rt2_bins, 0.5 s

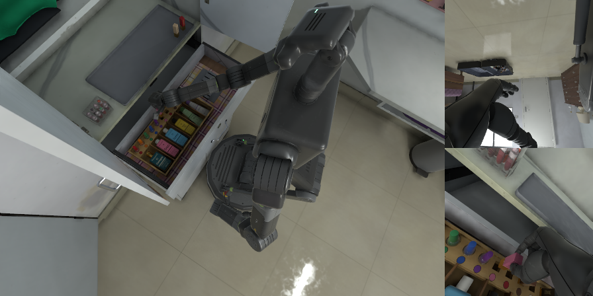R 559 -57 672, 0 0 -100, 97 -25 0, 7, tips 15 31 124, 16 61 125, 7 45 63, -10 42 56, -22 42 51. L -105 311 616, -92 -21 34, 40 -45 80, 96, tips 15 12 123, 21 -106 124, 4 -106 125, -13 -107 122, -28 -104 102. Base. Camera 159 400 1815, 2 -30 -95, -95 -30 7

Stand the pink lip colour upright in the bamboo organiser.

0 127 131 120 128 128 130 255 129 128 129 128 128 128 128 128 128 128 129 127 128 128 128 128 128 128 128 128 128 0 128 128 128 128 128 128 128 128 128 128 128 128 128 128 128 128 128 128
